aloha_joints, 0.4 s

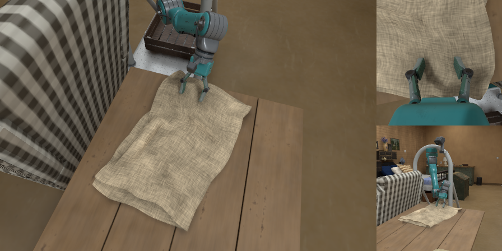R joints -39 22 100 -24 -98 -139, 857 335 838, 53 -9 -84, -17 -98 0, 66. Camera 1294 416 1463, -44 -9 -89, -27 96 4
[-0.689, 0.378, 1.752, -0.426, -1.719, -2.429, 0.69]

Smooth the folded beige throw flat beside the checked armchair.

[-0.702, 0.372, 1.853, -0.447, -1.814, -2.449, 0.69]
